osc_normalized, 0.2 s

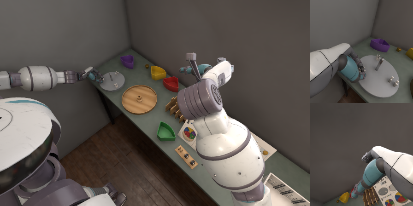R 611 -46 585, 41 74 -54, 88 -48 1, 119, tips 21 -14 152, 30 130 154, 6 130 154. L 488 674 48, 49 -37 -79, -60 -80 0, 10, tips 22 -36 153, 23 -78 155, 9 -55 79. Base. Camera 173 -271 1024, 39 42 -82, 73 -68 -1

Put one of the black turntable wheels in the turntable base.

[0.000, 0.000, 0.000, 0.000, 0.000, 0.000, -1.00, 0.000, 0.000, 0.000, 0.000, 0.000, 0.000, 0.000, 0.000, 0.000, 0.001, -0.001, -0.017, 0.008, 0.008, 0.000, 1.00, -0.005, 0.024, 0.012, -0.003, -0.025, 0.007, 0.000, 0.000, 0.000, 0.000, 0.000, 0.000]
